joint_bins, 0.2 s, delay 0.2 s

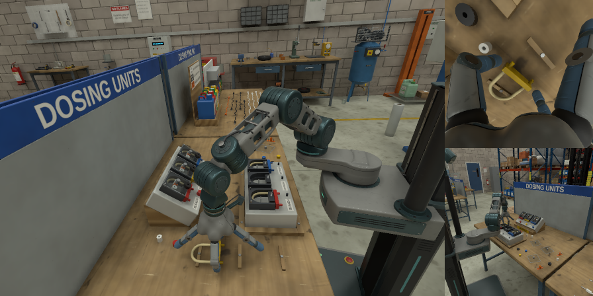R joints 7 -64 48 74 0 57 -45, 487 381 31, 0 0 -100, -21 98 0, 91, tips 0 -55 157, 124 0 139, 0 56 158, -124 0 139. Torso joints 579. Base. Camera 318 803 612, 27 -84 -46, -96 -28 -5

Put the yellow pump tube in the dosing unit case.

129 128 128 129 127 127 129 122 128 130 128 128 128 128 128 126 128 128 128 128 128 128 128 128
